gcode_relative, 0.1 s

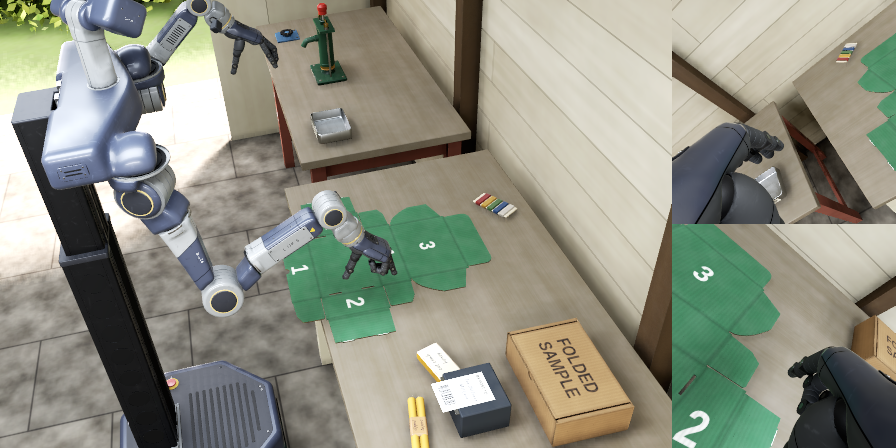R 532 -214 143, -14 0 -99, 99 -4 -14, 72, tips 15 -12 123, 15 106 124, 6 44 74, -10 40 66, -21 39 59. L 379 424 415, 0 0 -100, -100 0 0, 96, tips 15 12 123, 21 -106 124, 4 -106 125, -13 -107 122, -28 -104 102. Base. Camera 256 -1456 1314, 13 77 -62, 97 -22 -8

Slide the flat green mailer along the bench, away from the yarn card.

T1 G91 G1 X0.0 Y0.0 Z0.0 A0.0 B0.0 C0.0 S71.9
T2 G91 G1 X2.4 Y0.0 Z0.0 A0.1 B-0.3 C0.0 S96.0
